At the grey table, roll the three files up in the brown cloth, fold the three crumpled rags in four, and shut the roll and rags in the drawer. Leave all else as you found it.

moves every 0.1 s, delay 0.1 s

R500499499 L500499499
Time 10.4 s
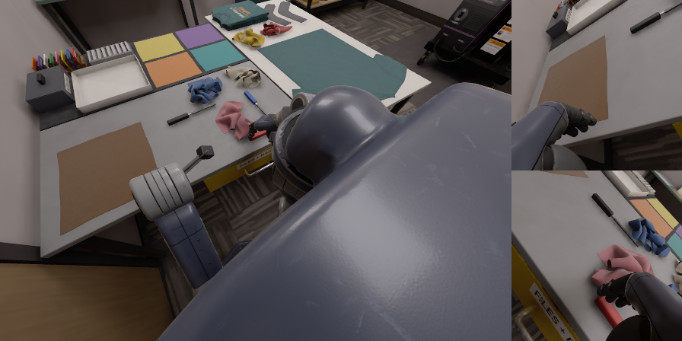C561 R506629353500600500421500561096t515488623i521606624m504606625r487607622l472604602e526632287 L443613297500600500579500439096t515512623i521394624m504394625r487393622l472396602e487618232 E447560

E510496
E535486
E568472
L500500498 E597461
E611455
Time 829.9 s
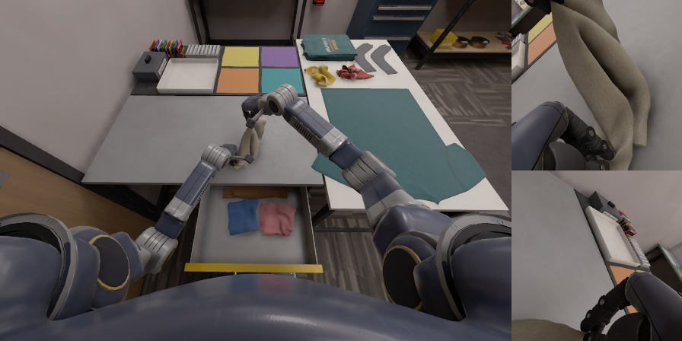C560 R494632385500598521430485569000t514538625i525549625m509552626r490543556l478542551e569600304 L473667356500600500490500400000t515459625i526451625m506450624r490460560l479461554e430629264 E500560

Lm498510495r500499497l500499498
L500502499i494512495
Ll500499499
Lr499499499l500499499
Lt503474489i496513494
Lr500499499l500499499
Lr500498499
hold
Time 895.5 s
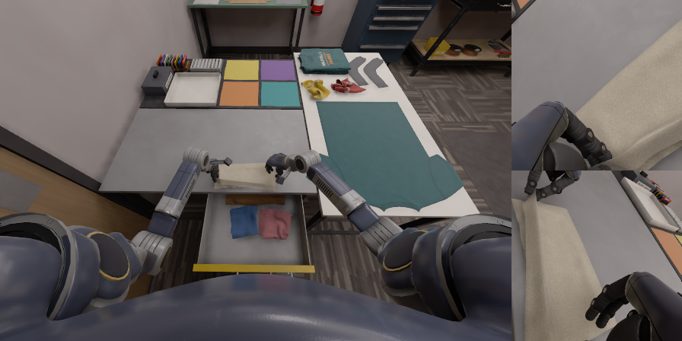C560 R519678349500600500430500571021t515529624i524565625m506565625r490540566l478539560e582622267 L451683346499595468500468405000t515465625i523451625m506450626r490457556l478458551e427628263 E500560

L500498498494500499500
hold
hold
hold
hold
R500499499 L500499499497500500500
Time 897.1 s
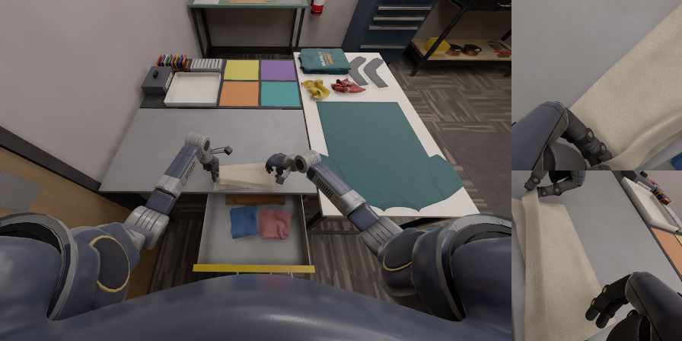C560 R519678349500600500430500571021t515529624i524565625m506565625r490540566l478539560e582622267 L451682345500585447499447415000t515465625i523451625m506450626r490457556l478458551e424623277 E500560

Lt500507499i501484501m500483500r500502505l500501504
Lt500513500i500485500m500483500r500502509l500501505
Lt500515501i500483500m500484501l500501503
Lt500508500m500492500l500500502
Lt500502500i499495500m500497500l501500502
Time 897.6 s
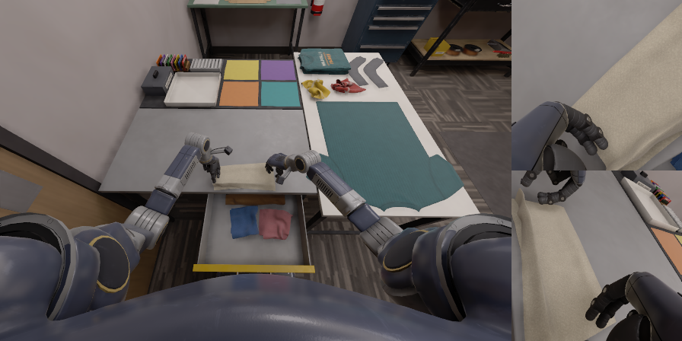C560 R519678349500600500430500571021t515529624i524565625m506565625r490540566l478539560e582622267 L451682345500585447499447415031t515477625i524432626m507430626r490460565l478460556e424623277 E500560

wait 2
Ll500500501
hold
L499499499
Ll501501501
L500499499
hold
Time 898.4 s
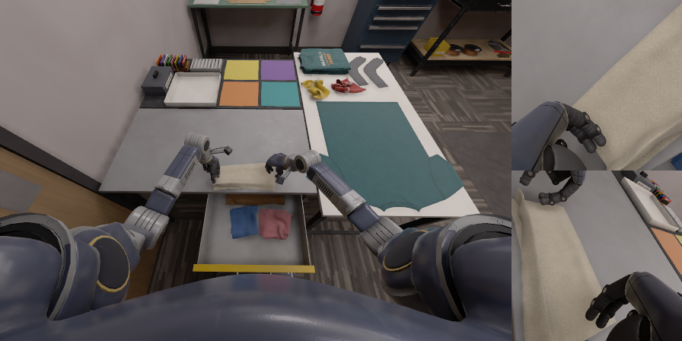C560 R519678349500600500430500571021t515529624i524565625m506565625r490540566l478539560e582622267 L451682345500585447499447415034t515477625i523429626m507429625r490460566l479461560e424623277 E500560

L500499499
L500497499501501500500
L500495499504503500500
L500493499507504500500
L501491499509505499500
L501490499511506499500
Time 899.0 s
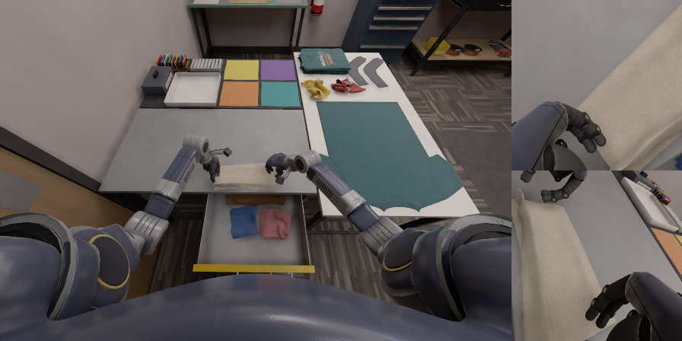C560 R519678349500600500430500571021t515529624i524565625m506565625r490540566l478539560e582622267 L451680346498589454495454411034t515477625i523429626m507429625r490460566l479461560e423624274 E500560

L501491499511506499500
L501491499510506499500
L501491499510507499500
L501493499508505500500
L501497499504502500500
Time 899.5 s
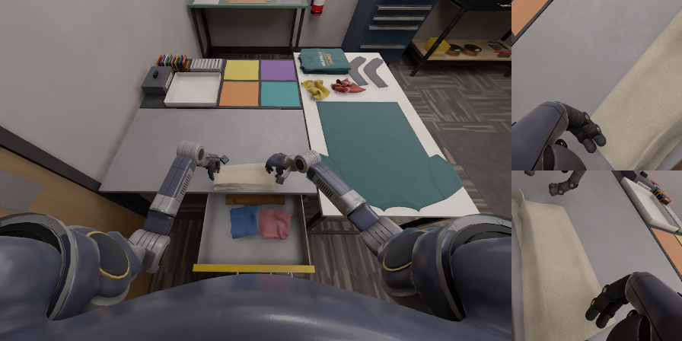C560 R519678349500600500430500571021t515529624i524565625m506565625r490540566l478539560e582622267 L451675347495596473483472405034t515477625i523429626m507429625r490460566l479461560e426628263 E500560

L500499500
hold
hold
R499498500500499500500t500491500i500508500m500509500 L501498498500502500500t500503500i500497500m500497500
R498496502500497500500i500509500 L503497498501504499500
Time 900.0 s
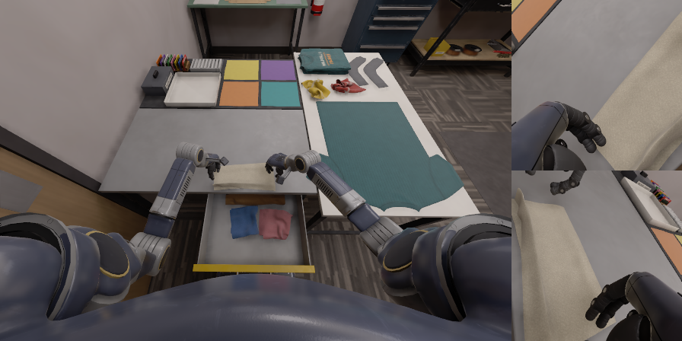C560 R519678349500600500430500571022t515528624i524566625m506565625r490540566l478539560e582622267 L452675347495597475482474405034t515477625i523429626m507429625r490460566l479461560e426629261 E500560

R496493505500495500500 L505494498502507499500e496499500
R494491507500493500500 L507492497502510499500
R493489509500491500500 L508490497503513498500
R492487510501490500500 L510489496504514497500
R492486510501490500500 L510488496504515498500
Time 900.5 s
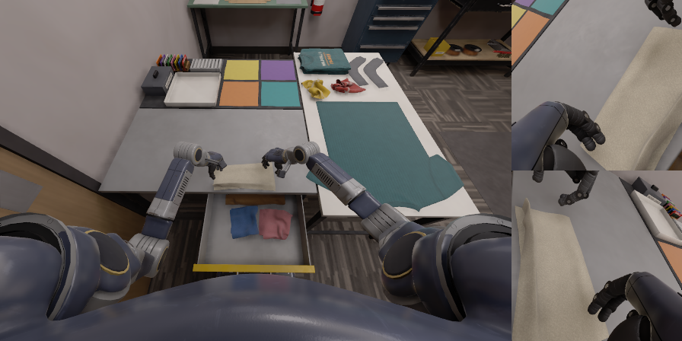C560 R516673353500600500421500562039t515520624i524574626m506574625r490540566l478539560e583618275 L455671346493598480464479409039t515480625i523426626m507426626r490460566l479461560e425629260 E500560

R492487511500490500500 L511488496503515498500
R491487511500490500500 L510488497503515498500
R491486511500490500500 L509488497504515498500
R492486511500490501500 L510488496504515497500
R492487510500490501500 L511488496503515497500
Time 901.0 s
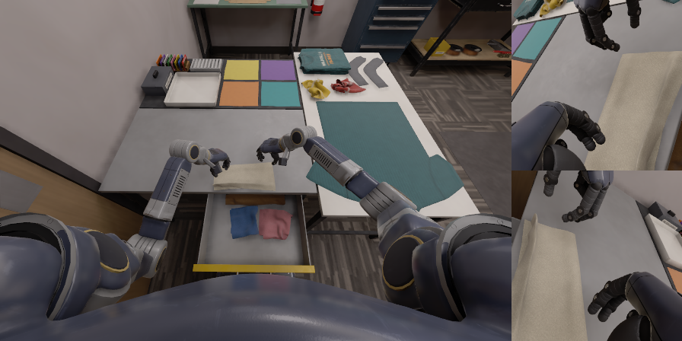C560 R511666360500600500411500545039t515520624i524574626m506574625r490540566l478539560e582611287 L461664345493599489439487422039t515480625i523426626m507426626r490460566l479461560e424628260 E500560

R490488509500490500500 L511489496503515498500
R487488508500490500500 L511490496503515498500
R484489506501490500500 L513492497502515498500e490494511
R482491503501490500500 L514493497501515498500
R480492502500490500500 L515494497501515498500
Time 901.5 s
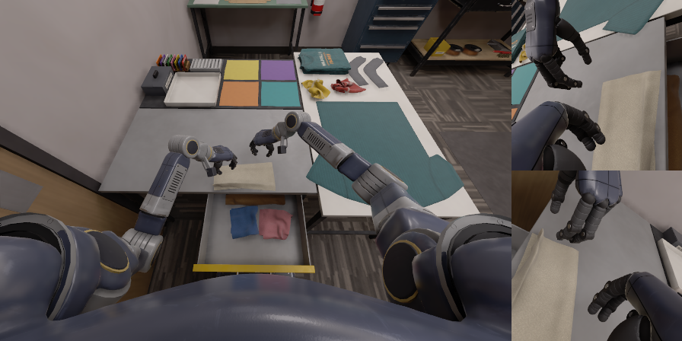C560 R504660364500600500404500527039t515520624i524574626m506574625r490540566l478539560e576605298 L468659344494600496418493443039t515480625i523426626m507426626r490460566l479461560e421627263 E500560

R479493500500490500500e483488517 L517494497501515498500
R478493500500490500500 L517494497501516498500
R478493501500490500500 L516494497500516498500
R478493500500490500500 L516494497500515498500
R479494500500490500500 L516495497501515498500
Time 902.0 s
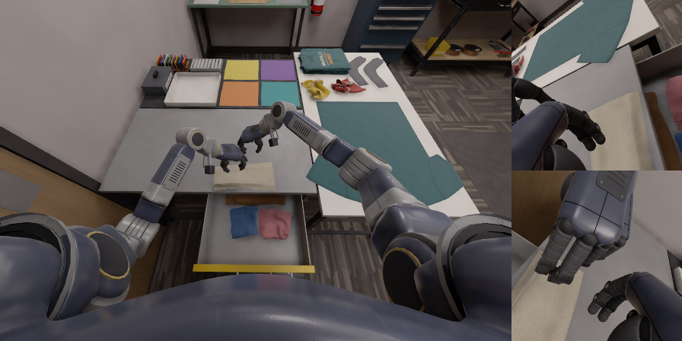C560 R492657366500600500400500507039t515520624i524574626m506574625r490540566l478539560e567599306 L477656343497600498405497470039t515480625i523426626m507426626r490460566l479461560e418623271 E500560

R481494500500491501500 L514495497501513498500
R484494499500492501500 L512495497500511498500
R489495499501495500500 L509497498500508499500
R493497499501497500500 L506498499501505499500
hold
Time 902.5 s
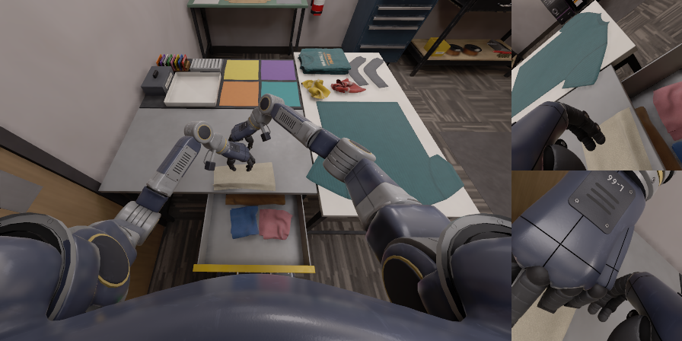C560 R483654366500600500400500493039t515520624i524574626m506574625r490540566l478539560e556594310 L484654342500600500400500491039t515480625i523426626m507426626r490460566l479461560e418620279 E500560

L501499499500501500500
hold
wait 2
R500500499
R500504499e497501502 L500504498e498503501
R500510499e498508502 L500511498e498510502
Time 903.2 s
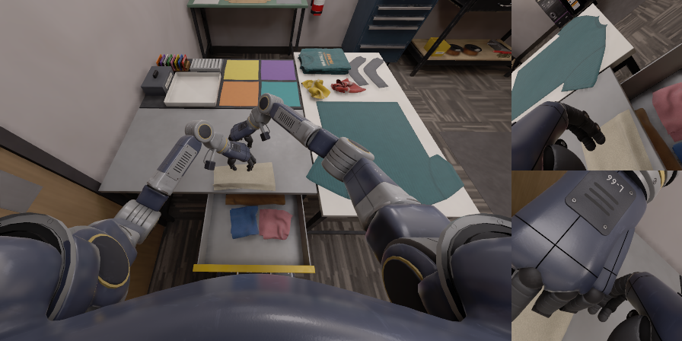C560 R483654366500600500400500492039t515520624i524574626m506574625r490540566l478539560e555594311 L484654342500600500400500493039t515480625i523426626m507426626r490460566l479461560e418619279 E500560

R501517499e498517501 L500518499e500517502
R501523499e496521500 L501524500e501521501
R501525498e496521500 L501525499e501521500
R500521498500500500500e497519500 L500521499e500520500
R500519498e497519501 L500519499e500519501
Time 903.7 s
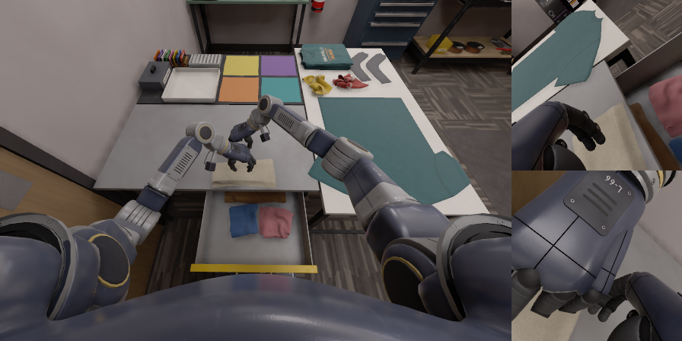C560 R483656366500600500400500492039t515520624i524574626m506574625r490540566l478539560e555594311 L484656342500600500400500492039t515480625i523426626m507426626r490460566l479461560e418620279 E500560

R501517499e498519501 L500517499e500519502
R501518499e498519501 L501518499e500519502
R501519499e498519501 L501519499e500519501
R500517499e498518501 L500518499e500519501
R500511499e500516502 L500512499e499517503
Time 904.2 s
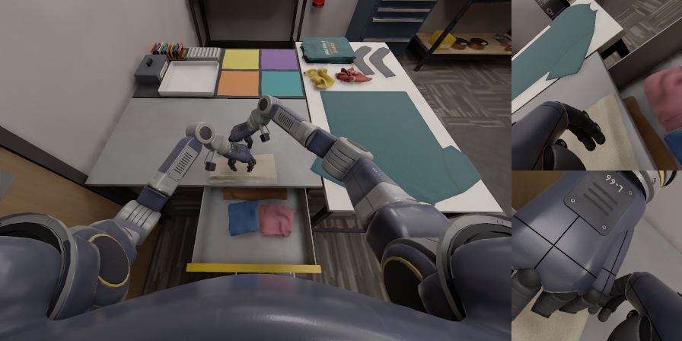C560 R483656366500600500400500492039t515520624i524574626m506574625r490540566l478539560e554594311 L484656342500600500400500492039t515480625i523426626m507426626r490460566l479461560e418620279 E500560

Le498509503
R501500498
hold
hold
hold
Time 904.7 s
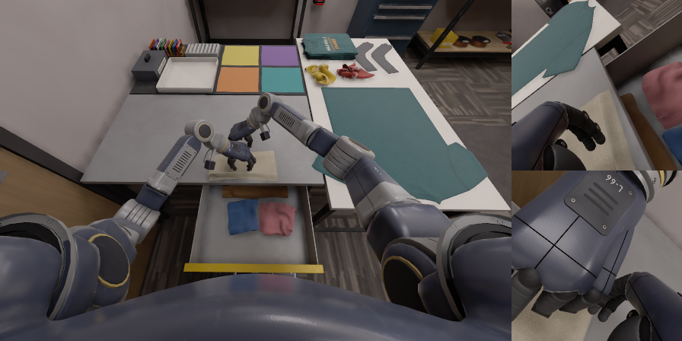C560 R483654366500600500400500492039t515520624i524574626m506574625r490540566l478539560e555593311 L484654342500600500400500492039t515480625i523426626m507426626r490460566l479461560e418619280 E500560

R500502499 L500503499
R500505499 L501505499
R500507498 L501508499
R500509498 L501510499
R500511499500500500500 L501511499
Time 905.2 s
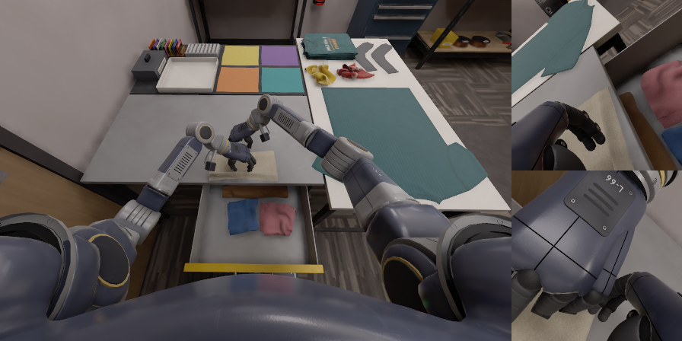C560 R483656366500600500400500492039t515520624i524574626m506574625r490540566l478539560e554594311 L484656342500600500400500492039t515480625i523426626m507426626r490460566l479461560e418620279 E500560

R500511499 L501511499
R500510498 L501510499
R501510498 L501510499
R501508499 L501509499
R500505499500500500500 L501506500501499500500
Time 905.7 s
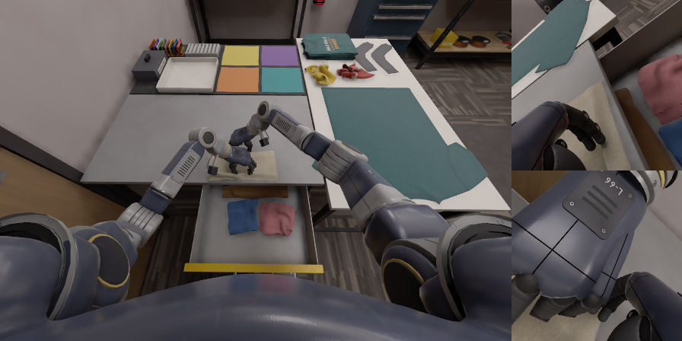C560 R483662366500600500400500492039t515520624i524574626m506574625r490540566l478539560e552596310 L484662342500600500400500492039t515480625i523426626m507426626r490460566l479461560e420621278 E500560

R500503499 Lt500501500
L500500499500500500500
hold
hold
hold
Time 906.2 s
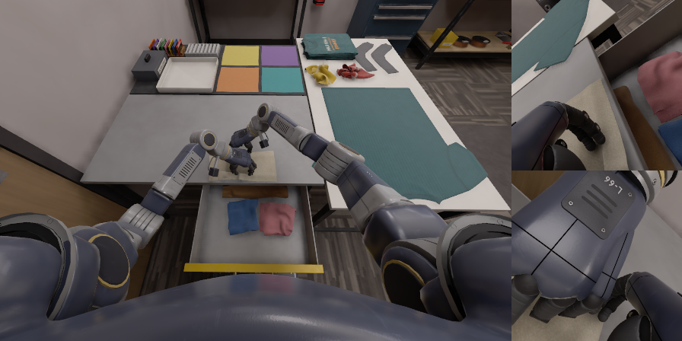C560 R482664366500600500400500492039t515520624i524574626m506574625r490540566l478539560e550596310 L485664342500600500400500492040t515481624i523426626m507426626r490460566l479461560e420621277 E500560

hold
hold
L500500499
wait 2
R500501499 L500501499
R500502499 L500503499
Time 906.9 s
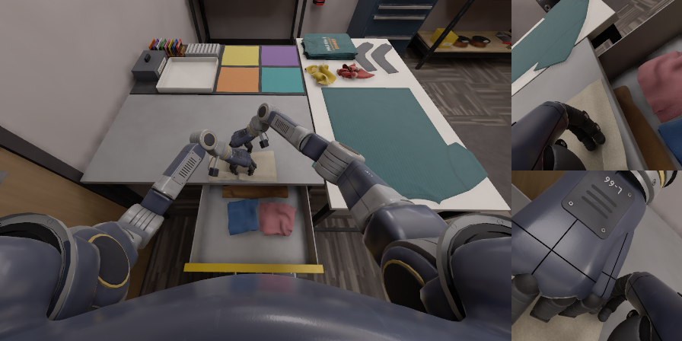C560 R482664366500600500400500492039t515520624i524574626m506574625r490540566l478539560e551596310 L484664342500600500400500492040t515481624i523426626m507426626r490460566l479461560e420621277 E500560

L501503499
R501501498 L501502499
R501502498 L500503499
R501502499 Li501500500
R501502499
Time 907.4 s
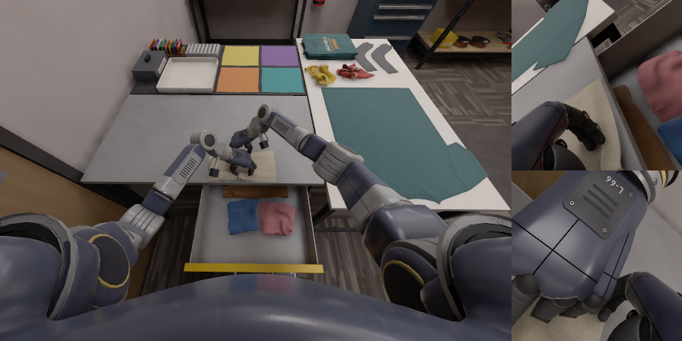C560 R482665366500600500400500492039t515520624i524574625m506574625r490540566l478539560e550597310 L484665342500600500400500492040t515481624i523426626m507426625r490460566l479461560e420621277 E500560

hold
Rt500499500 Li500499500
R501503499 Lt501499500
hold
Rm500501500
R501502499t500504500i500495500m500495500 Lt501495500i500505500m500505500
hold
Rt500504500i500495500 Lt500495500i500505500m500505500
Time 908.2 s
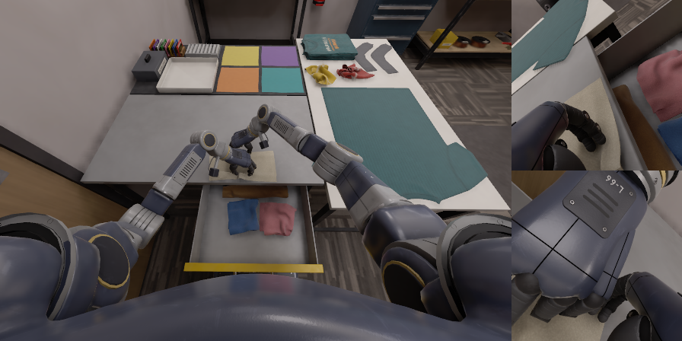C560 R482665367500600500400500492036t515521624i524572625m506571625r490540566l478539560e549596310 L484665343500600500400500492036t515479624i524428626m507428626r490460566l479461560e420621278 E500560

Rt500504500i500495500m500495500 Lt500496500i500505500m500506500
Rt500504500i500495500m500495500 Lt500496500i500506500
Rt500504500i500495500m500495500 Lt500495500i500506500m500506500
R501503498t500504500i500494500m500495500 Lt500495500i500506500m500506500
Rt500505500i500494500m500495500 Lt501495500i500506500m500506500
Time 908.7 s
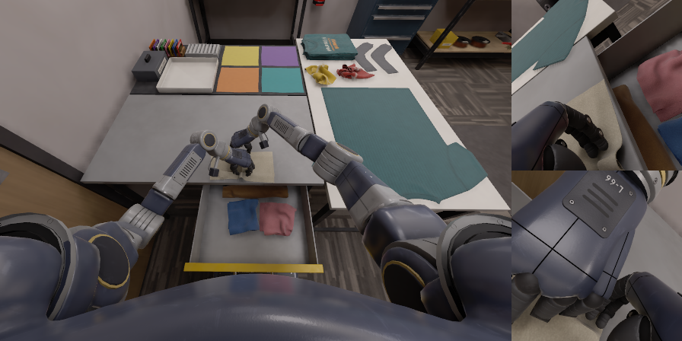C560 R482665367500600500400500492025t515525624i524565626m506564625r490540566l478539560e549596310 L484665342500600500400500492024t514475625i524436626m507437626r490460566l479461560e420621278 E500560

Rt500505500i500494500m500495500 Lt501494500i500506500m500506500
R501503499t500505500i500494500m500495500 L501502499t501494500i500506500m500506500
Rt500505500i500494500m500495500 Lt500494500i500506500m500506500
Rt500505500i500493500m500495500 L501503499t500493500i500506500m500506500
Rt500505500i499493499m500495500 Lt500493499i500507499m500507499
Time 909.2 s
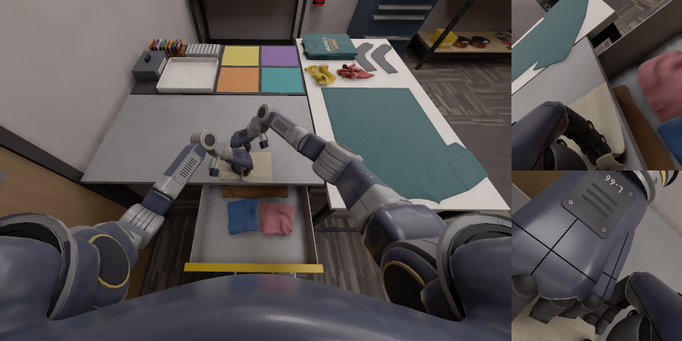C560 R482665367500600500400500492010t515531625i524556626m506556625r490540566l478539560e549596310 L484665343500600500400500492009t515470625i524445626m507445626r490460566l479461560e420621278 E500560

Rt500506500i499492499m500495500 Lt500497499i499507498m500507499
Rt499506500i499493499m500495500 L500503499t501491498i499504499m499504498
Rt499507500m500495500 Lt502481494i497507497m498508495r500500498l500499498
R501504498t499504499i499497499m500498499 Lt503472490i496511495m498511493r500500497l501500497
Rt501514496i498493498m499494497r500500499l501500499 Lt504471488i496512494m499513492l501500497
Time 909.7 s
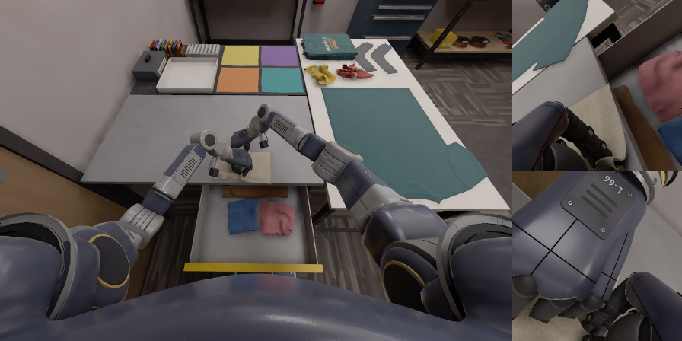C560 R482665367500600500400500492000t515536626i524549625m506549626r490540566l478539560e549596310 L484665343500600500400500492002t514467625i523451625m506449626r490460565l479461558e420621278 E500560

R501504499t502524491i496489495m499490494r500500497l501500497 L500503499r500500497l501500498
R501503499t503530487i495485493m498487492 Lr500500497l501500498
Rm498487493r500500497l501500497 Lm502512493l500500498
Rr500500497l501500497 Lr500500497l500500498
Rr500500497 Ll500500498
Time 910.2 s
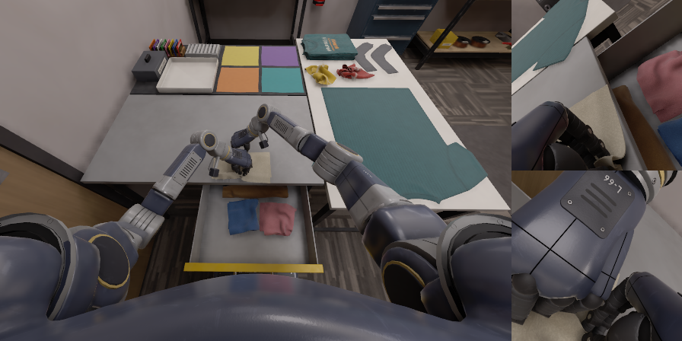C560 R482665367500600500400500492000t516538625i524550625m506546625r490540562l479539556e549596310 L485665342500600500400500492001t512465624i521450625m502450625r490460561l479461555e420621278 E500560

R501504498r500500497l500500498 L500503499r500499497l500499498
Rr500500497l500500498
Rl500501498 Ll500499499
Rr500501498 L500504500r500499499l500499499
R501503498l500501499
Rr499501499l500501499 L500503499r500499499l500499499
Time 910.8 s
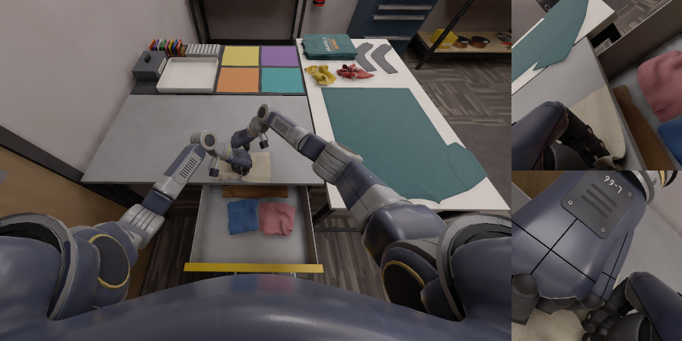C560 R482665367500600500400500492000t516538625i524549625m505545624r491541558l479540552e549596310 L484665343500600500400500492001t512465624i521450625m502450625r490459557l478459552e420621278 E500560

Rr499501499 Lr500499499
R501504499l500501499 Lr500499499
Rr500501499 Lr500498499
Rr500501499
Rr500502499
R501503498
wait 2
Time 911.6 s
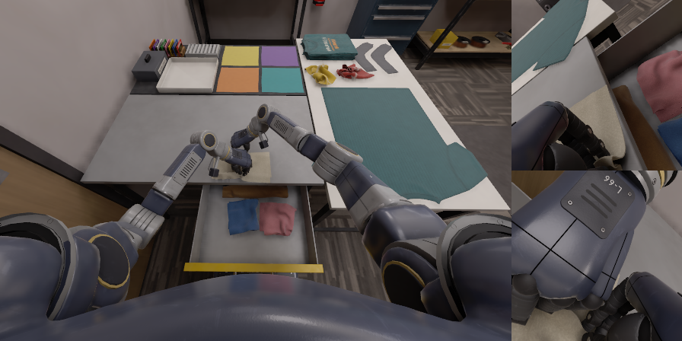C560 R482665367500600500400500492000t516538625i524549625m505545624r490543556l478541551e549596310 L484665342500600500400500492001t512465624i521450625m502450625r490457555l478458551e420621278 E500560

R501501498 L500501499
R501499498 L500499499
R501496499 L500496500
R502492499m500496497 L500492499
R502489498 L501490499t505473489
R501489498 L501490499
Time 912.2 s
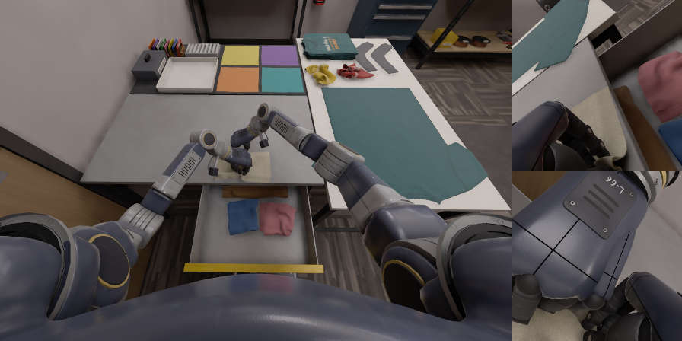C560 R483663366500600500400500492000t516541624i524550626m505540621r490543556l478541551e551596310 L484663342500600500400500492000t513465624i521449625m502450625r490457555l478458551e420621277 E500560

R500490498 L501490499
R501490499 L500490499
R501489499 L500489499
R501487499 L500488499
R500486498 L501486499
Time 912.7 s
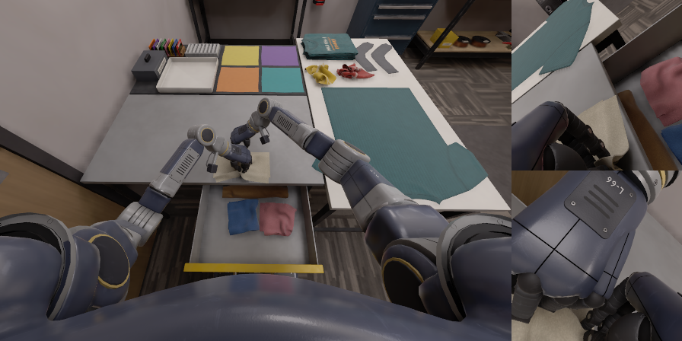C560 R483658366500600500400500492000t516541624i524550626m505539621r490543556l478541551e554595310 L484658342500600500400500492000t513465624i521449625m502450625r490457555l478458551e419620279 E500560

R500485499 L501485499
R500485499 L500485499
R501485499 L500486499
R501485499 L500486499
R500486499 L500486499
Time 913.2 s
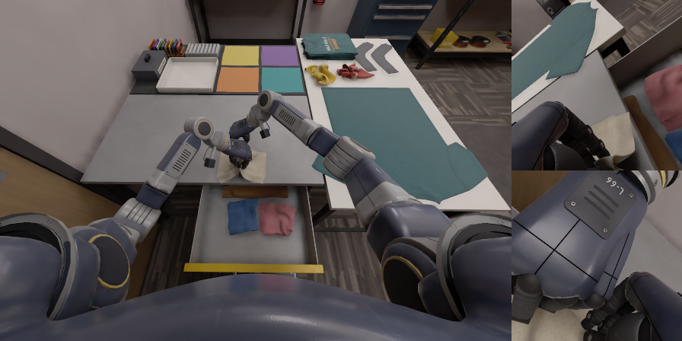C560 R483650366500600500400500492000t516541624i524550626m505539621r490543556l478541551e556593311 L484650342500600500400500492000t513465624i521449625m502450625r490457555l478458551e418619281 E500560

R500489499 L500489499
R501492499e502494503 L501492499
R501495498 L501495499
hold
hold
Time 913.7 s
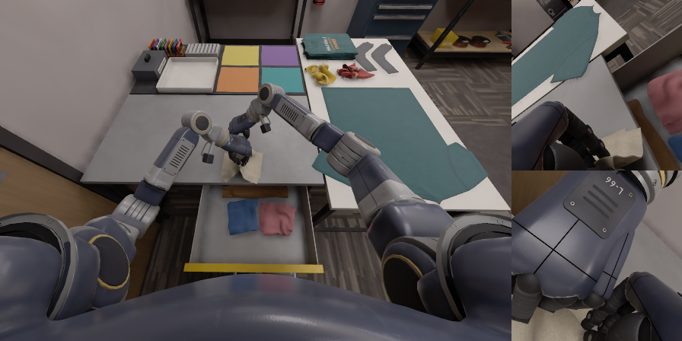C560 R483645366500600500400500492000t516541624i524550626m505539621r490543556l478541551e557591312 L485645342500600500400500492000t513465624i521449625m502450625r490457555l478458551e418617283 E500560

R500500499
hold
hold
R500498499 L500498499
R500495499 L500496499
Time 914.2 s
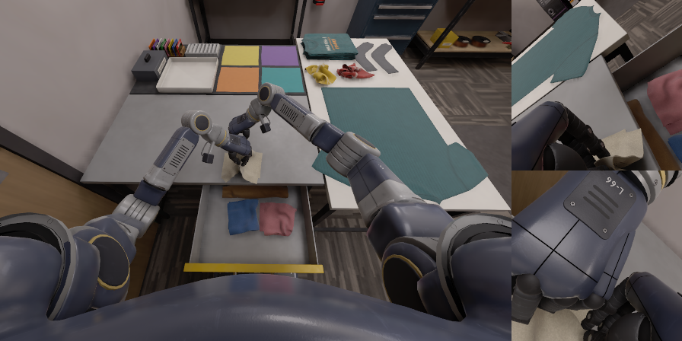C560 R483645366500600500400500492000t516541624i524550626m505539621r490543556l478541551e557591312 L485645342500600500400500492000t513465624i521449625m502450625r490457555l478458551e418617283 E500560

R501492498500501500500 L500492499
R501489498 L499489498500501500500
R500486498500501500500 L499487498500502500500
R500485499500502500500 L499485499e496491508
R500484499 L499484499500502500500e495491509
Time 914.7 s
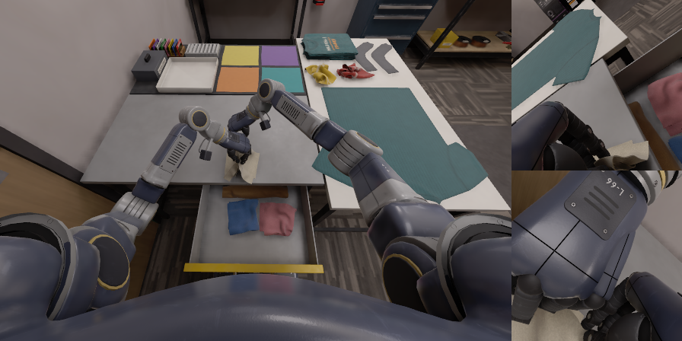C560 R483640366500600500400500493000t516541624i524550626m505539621r490543556l478541551e558590313 L484640342500600500400500493000t513465624i521449625m502450625r490457555l478458551e417616284 E500560

R500484498500501500500 L499485498
R500485498500502500500 L500485498500501500500
R501484498 L499484499500502500500
R501484498500501500500 L499484499
R500485498500502500500 L499485498500501500500
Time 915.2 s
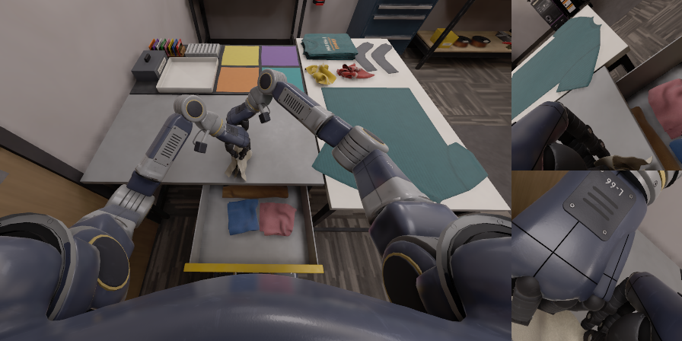C560 R482632365500600500400500496000t516541624i524550626m505540621r490543556l478541551e560587314 L483632342500600500400500496000t513465624i521449625m502450625r490457555l478458551e415612288 E500560

R500487498 L499486498500501500500
R500488499 L500488498
R500491499500501500500 L500492499500501500500
R500494498 L500495499
hold
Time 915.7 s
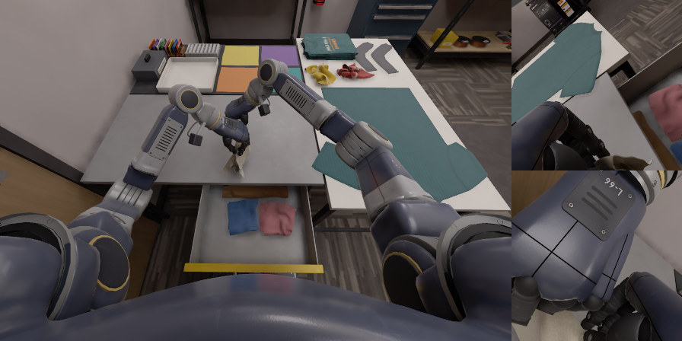C560 R482625365500600500400500499000t516541624i524551626m505540621r490543556l478541551e561585314 L483625341500600500400500498000t513465624i521449625m502450625r490457555l478458551e415610291 E500560

L500499499
hold
hold
hold
hold
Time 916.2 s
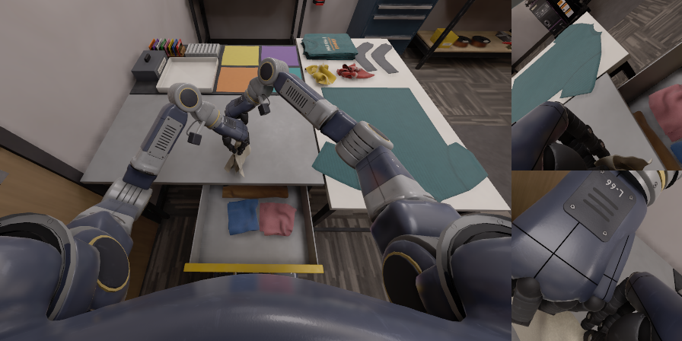C560 R482625365500600500400500499000t516541624i524551626m505540621r490543556l478541551e561585314 L483625341500600500400500498000t513465624i521449625m502450625r490457555l478458551e415609291 E500560

hold
hold
hold
hold
hold
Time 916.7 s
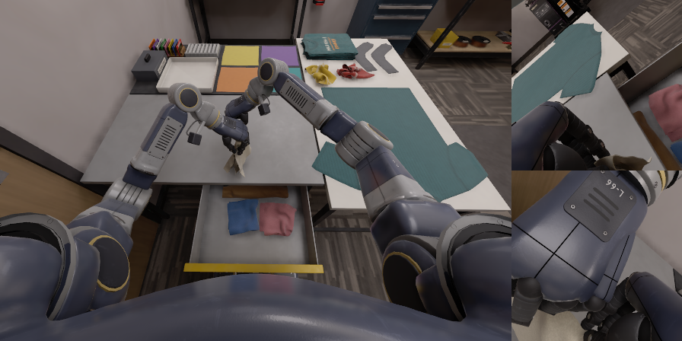C560 R482625365500600500400500499000t516541624i524551626m505539621r490543556l478541551e561585314 L483625341500600500400500498000t513465624i521449625m502450625r490457555l478458551e415609291 E500560

hold
hold
hold
hold
hold
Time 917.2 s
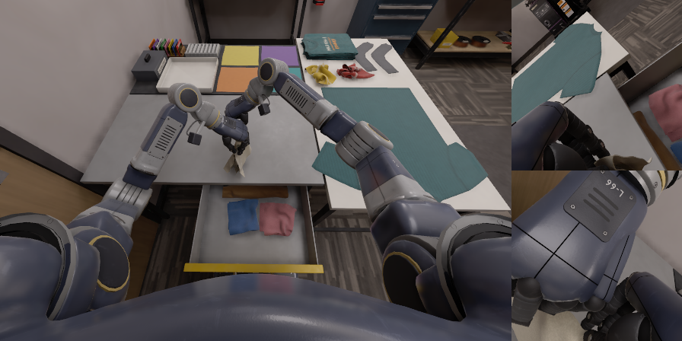C560 R482625365500600500400500499000t516541624i524551626m505539621r490543556l478541551e561585314 L483625341500600500400500498000t513465624i521449625m502450625r490457555l478458551e415609291 E500560

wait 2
B497501500
B490505500
B479510500
B468516500
R498497495501500500500 B459520501
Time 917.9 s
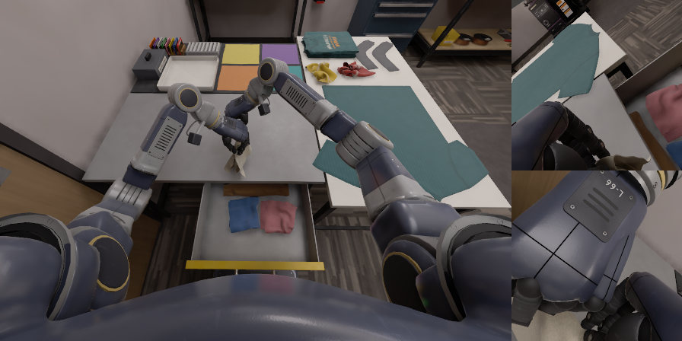C561 R482625364500600499400500499000t516541624i524551626m505539621r490543556l478541551e561585312 L482625340500600499400500498000t513465624i521449625m502450625r490457555l478458551e414609289 E500560

B452523501
B447526501
B444527501
B444527501
B446526501
